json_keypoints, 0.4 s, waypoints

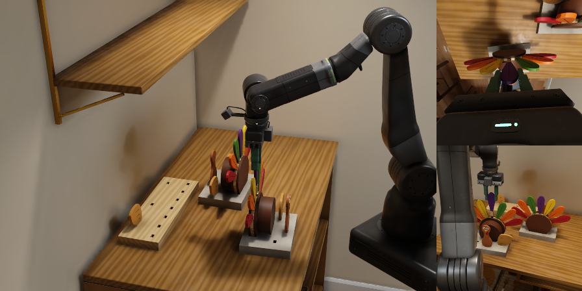R 380 311 253, -1 0 -100, 62 -78 0, 35. Base. Camera -725 1341 1046, 70 -56 -44, -63 -77 -2
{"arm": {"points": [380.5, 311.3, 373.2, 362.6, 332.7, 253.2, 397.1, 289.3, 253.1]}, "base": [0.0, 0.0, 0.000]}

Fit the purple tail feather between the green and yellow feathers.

{"arm": {"points": [379.6, 312.2, 367.1, 373.3, 319.1, 247.0, 385.9, 303.6, 247.1]}, "base": [-0.4, 0.2, 0.000]}
